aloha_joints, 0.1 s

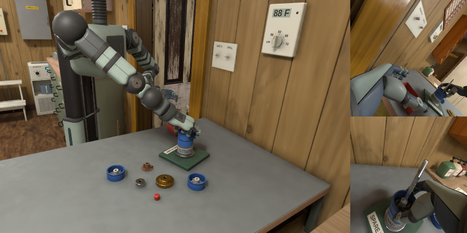R joints 117 50 25 97 -1 -2 -35, 561 -243 103, 0 47 -88, 100 5 2, 52, tips 12 4 105, 20 68 105, 5 68 105, -8 36 47. L joints 15 53 92 131 -56 8 -73, 369 60 133, 40 -92 -3, -92 -40 -1, 80, tips 12 7 104, 18 -86 105, 3 -85 105, -10 -86 102. Torso joints 807. Base. Camera 752 -984 470, -29 88 -37, 95 32 4
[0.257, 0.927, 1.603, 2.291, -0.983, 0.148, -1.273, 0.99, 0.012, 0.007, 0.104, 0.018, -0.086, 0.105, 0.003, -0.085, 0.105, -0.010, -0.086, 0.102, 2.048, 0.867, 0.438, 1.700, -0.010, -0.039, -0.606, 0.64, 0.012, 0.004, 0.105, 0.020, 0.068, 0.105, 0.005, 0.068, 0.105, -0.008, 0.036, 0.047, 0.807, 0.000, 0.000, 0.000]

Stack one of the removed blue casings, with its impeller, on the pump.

[0.259, 0.927, 1.604, 2.289, -0.981, 0.150, -1.271, 0.99, 0.013, 0.007, 0.105, 0.018, -0.085, 0.106, 0.003, -0.086, 0.105, -0.010, -0.086, 0.102, 2.037, 0.863, 0.439, 1.693, -0.015, -0.038, -0.606, 0.46, 0.012, 0.021, 0.105, 0.020, 0.060, 0.105, 0.005, 0.061, 0.104, -0.008, 0.036, 0.047, 0.807, 0.000, 0.000, 0.000]
